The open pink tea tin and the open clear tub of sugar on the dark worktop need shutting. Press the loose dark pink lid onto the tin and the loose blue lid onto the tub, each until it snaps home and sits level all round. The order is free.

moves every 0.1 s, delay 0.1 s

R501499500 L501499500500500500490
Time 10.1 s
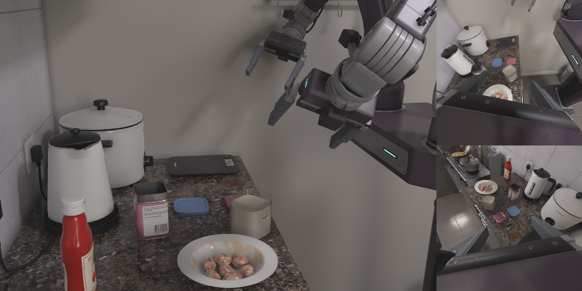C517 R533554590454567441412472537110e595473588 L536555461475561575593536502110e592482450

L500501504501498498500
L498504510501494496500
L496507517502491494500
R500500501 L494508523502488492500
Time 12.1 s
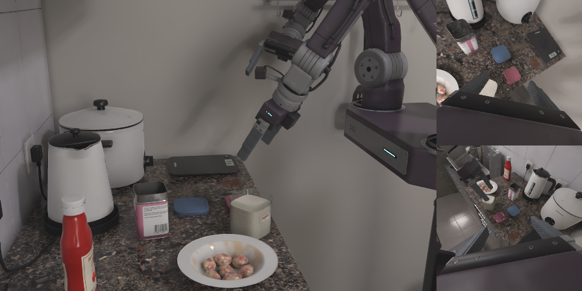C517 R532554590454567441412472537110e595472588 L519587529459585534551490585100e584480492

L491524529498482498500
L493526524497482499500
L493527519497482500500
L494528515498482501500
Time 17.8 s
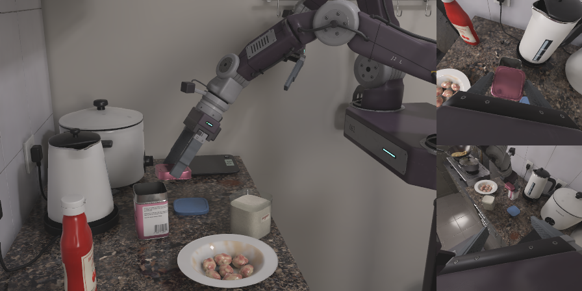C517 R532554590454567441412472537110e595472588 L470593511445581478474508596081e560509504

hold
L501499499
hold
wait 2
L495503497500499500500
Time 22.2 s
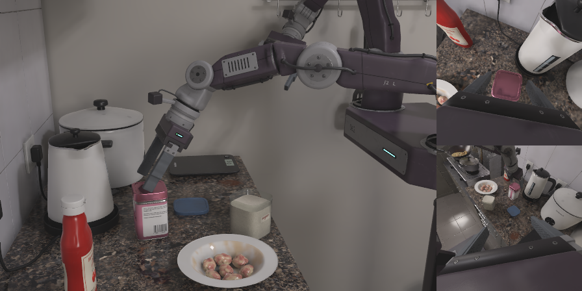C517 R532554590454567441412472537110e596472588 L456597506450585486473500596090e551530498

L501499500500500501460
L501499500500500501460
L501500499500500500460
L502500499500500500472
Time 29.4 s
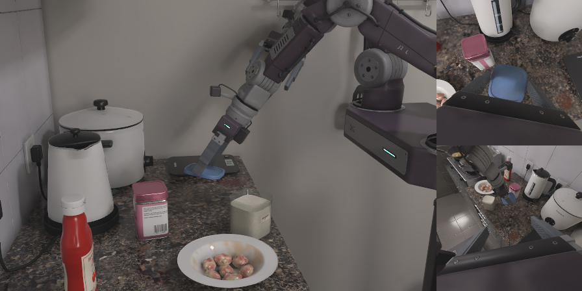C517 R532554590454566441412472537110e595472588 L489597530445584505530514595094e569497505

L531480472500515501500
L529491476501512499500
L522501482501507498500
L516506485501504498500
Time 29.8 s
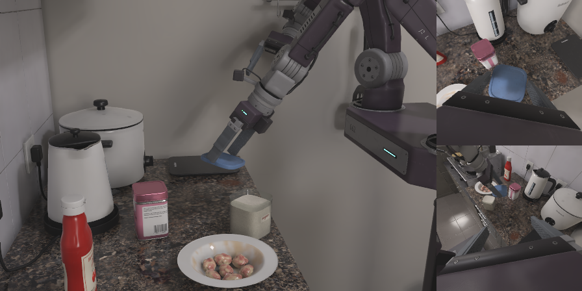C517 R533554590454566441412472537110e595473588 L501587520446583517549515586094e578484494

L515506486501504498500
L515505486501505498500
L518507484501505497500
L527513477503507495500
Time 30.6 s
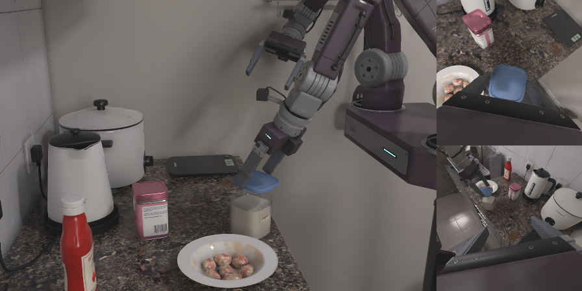C517 R533554590454566441412472537110e595473588 L520595504461586532564501577094e579482481

L512508491503502496500
L506504496
hold
hold
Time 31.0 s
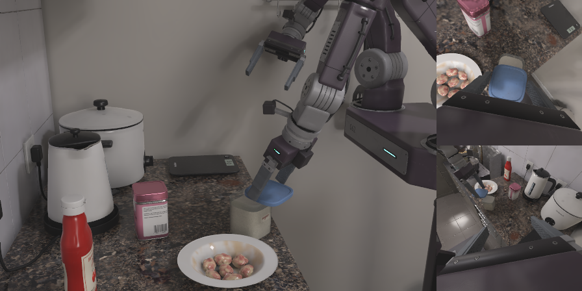C517 R532554590454567441412472537110e595473588 L525599500467587537567493574094e577484476

L495501504
L488503509
L485507512
L484508513
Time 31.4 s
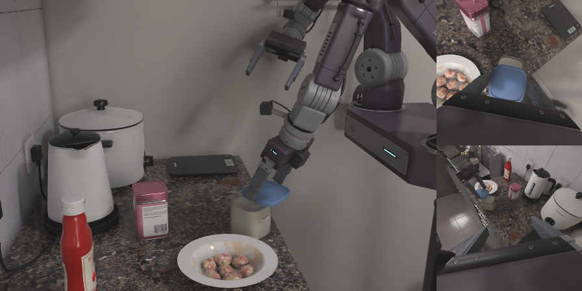C517 R533554590454567441412472537110e595472588 L522601503468587537567493574094e574486478

L486507512
L490504510
L494502509
L497501507
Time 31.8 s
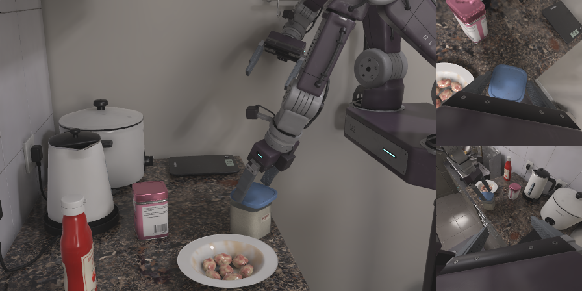C517 R532554590454567441412472537110e595472588 L517604508468587537567493574094e570489481

L499501504498500500500
L500503501496500500500
L500504500494500500500
L501505500494500500500
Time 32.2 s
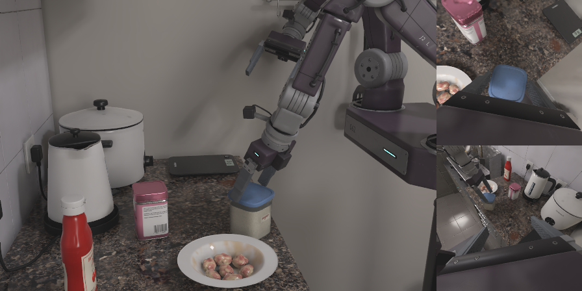C517 R532554590454567441412472537110e595472588 L516605509468589533566497575094e570490484

L501505500496500500500
L501506500
L501507499
L501508499
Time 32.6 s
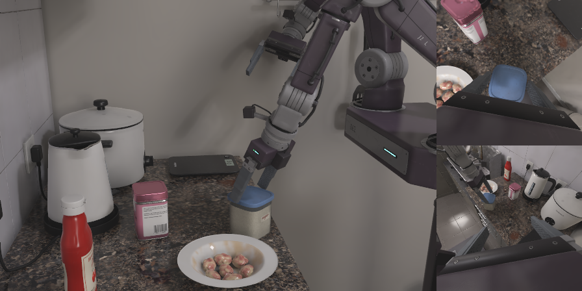C517 R533554590454566441412472537110e595472588 L516606510467590528566501575094e570490486

L501509499
L501510499
hold
hold
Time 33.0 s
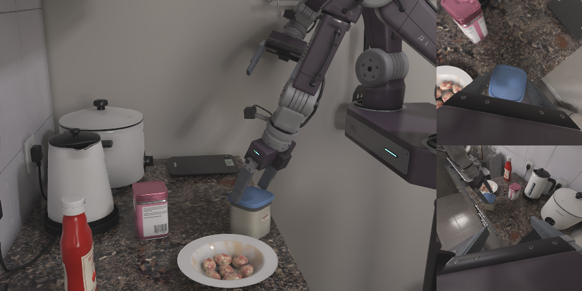C517 R533554590454566441412472537110e595472588 L516606510466590528566502575094e569490486

L500507499
L500504499
L500502499
L500500499500500498516
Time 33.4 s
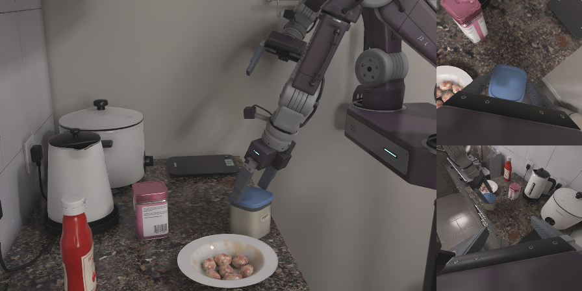C517 R533554590454566441412472537110e595473588 L516606510467590528566502575094e570490486

L501499499501500499500
hold
hold
L501498500500500500500
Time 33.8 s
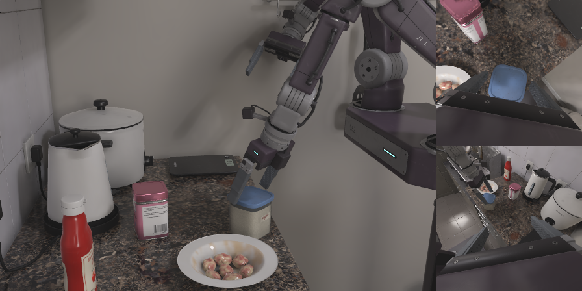C517 R532554590454567441412472537110e595473588 L516606510468590528566500575110e570490486

L500491500500500501500
L500482499501500503500
L503471499502500504500
L507463498503500503500
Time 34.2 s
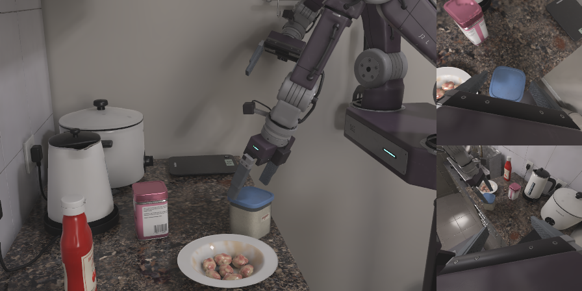C517 R532554590454567441412472537110e595473588 L516601510465589529566502575110e575485485

L511459497503500502500
L516459496502500502500
L523464494501500500500
L529472492499500498500
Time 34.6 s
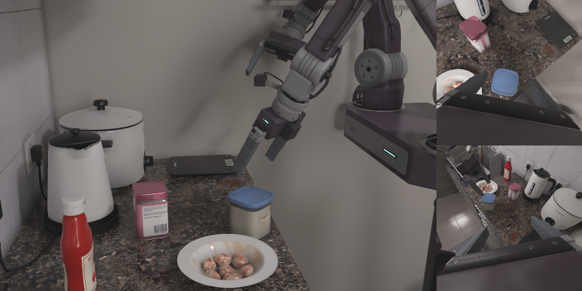C517 R532554590454567441412472537110e595473588 L520585509462587532566502575110e586478483

L530484491498500497500
L527494491497500496500
L521499493497500495500
L514500495
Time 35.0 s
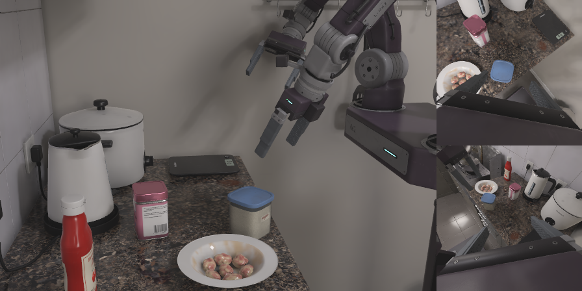C517 R533554590454566441412472537110e595473588 L532577505465589529566501575110e602472481

L507501497499501498500
hold
L501500499
hold
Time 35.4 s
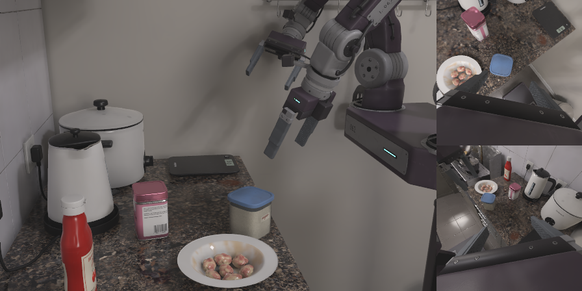C517 R533554590454567441412472537110e595472588 L535577504468590528567501575110e603472481

hold
hold
hold
hold
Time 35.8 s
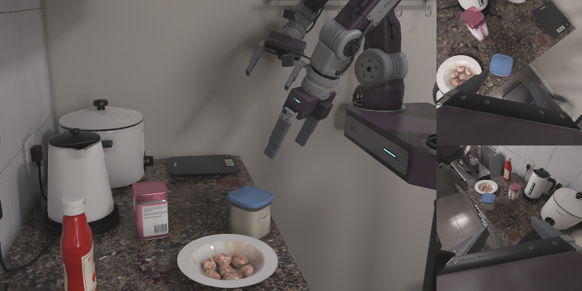C517 R533554590454566441412472537110e595472588 L535577504468590528567501575110e603472481

hold
hold
hold
hold
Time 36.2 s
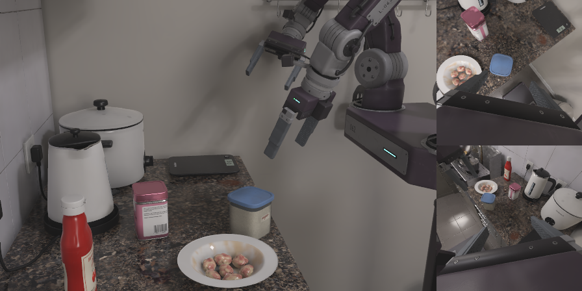C517 R533554590454567441412472537110e595472588 L535577504468590528567501575110e603472481

done
